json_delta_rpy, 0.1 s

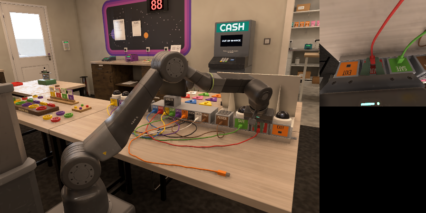R 687 -432 58, 50 0 -87, 0 100 0, 14. Base. Camera -304 -561 453, 80 53 -29, 55 -84 -3

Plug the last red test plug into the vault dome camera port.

{"arm": {"position": {"x": 2.6, "y": -0.2, "z": 0.0}, "grip": 0.00}}
